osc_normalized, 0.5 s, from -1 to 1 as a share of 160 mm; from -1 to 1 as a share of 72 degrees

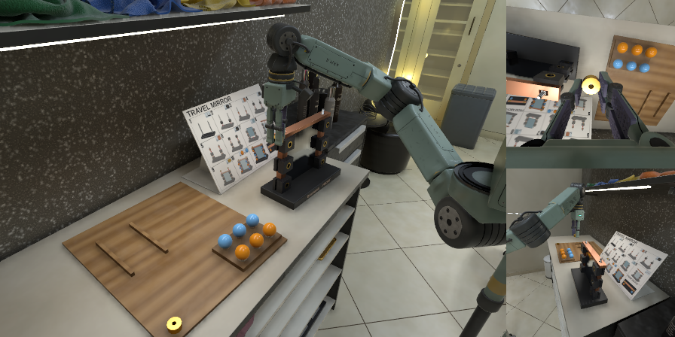R 708 10 265, 0 1 -100, -8 100 1, 27. Base. Camera 295 705 625, 50 -71 -50, -81 -59 1

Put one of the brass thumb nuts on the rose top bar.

[0.149, -0.519, 0.089, -0.001, -0.002, 0.032, 0.72, 0.000, 0.000, 0.000]
